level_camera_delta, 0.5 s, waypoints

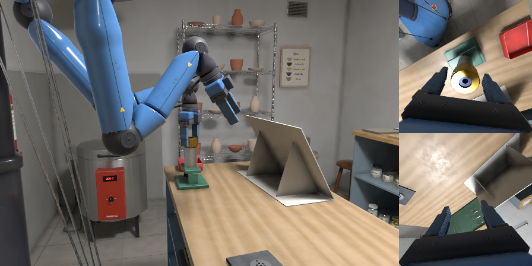R 106 99 912, 52 84 14, 19 -28 94, 70. L -39 236 1192, 0 100 0, 45 0 89, 81. Base. Camera 414, 0 17 99, 100 1 0

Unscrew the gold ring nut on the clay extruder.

L500500500500500500461 B500500500
